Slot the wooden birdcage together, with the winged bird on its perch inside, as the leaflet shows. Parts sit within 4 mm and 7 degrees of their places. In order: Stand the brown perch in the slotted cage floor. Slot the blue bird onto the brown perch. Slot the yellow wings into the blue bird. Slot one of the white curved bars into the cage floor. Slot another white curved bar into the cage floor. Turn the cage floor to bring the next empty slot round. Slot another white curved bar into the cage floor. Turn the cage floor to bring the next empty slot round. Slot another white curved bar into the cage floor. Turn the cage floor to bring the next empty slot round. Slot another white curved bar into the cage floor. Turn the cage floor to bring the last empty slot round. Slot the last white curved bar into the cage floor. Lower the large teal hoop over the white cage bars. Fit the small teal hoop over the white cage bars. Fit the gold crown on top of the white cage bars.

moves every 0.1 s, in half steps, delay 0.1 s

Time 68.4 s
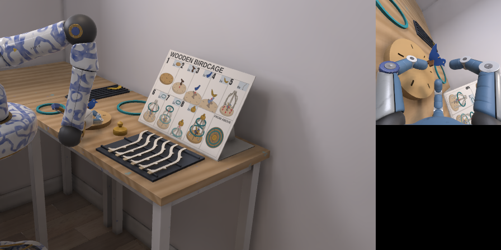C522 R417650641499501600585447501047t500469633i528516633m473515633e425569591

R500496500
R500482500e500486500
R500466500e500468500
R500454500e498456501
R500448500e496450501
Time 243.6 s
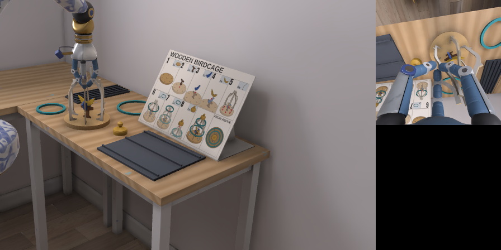C522 R417626639500600500489500599010t500485646i508506644m487505646e385527574

R499496498i509503504
R499488496i508503504
R500478494i503501502
R503470490t500501500i497499500
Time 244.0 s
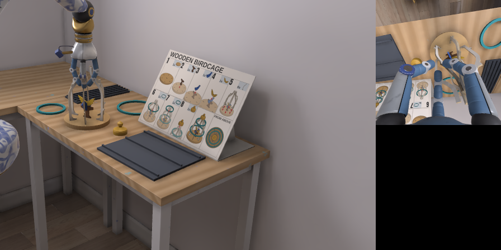C522 R417625639500600500489500599019t500483647i518509648m486507647e385526573

R502466489i495498499m501500500
R500468489
R500480494i498499499
hold
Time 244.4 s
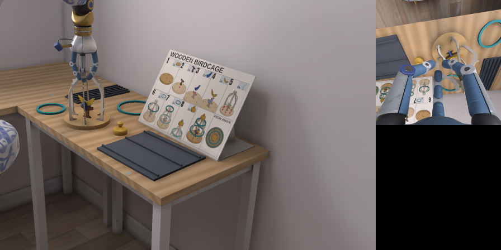C522 R418619637500600500489500599016t500484647i514508647m486507647e384523570

R500498500
hold
R500500500
hold
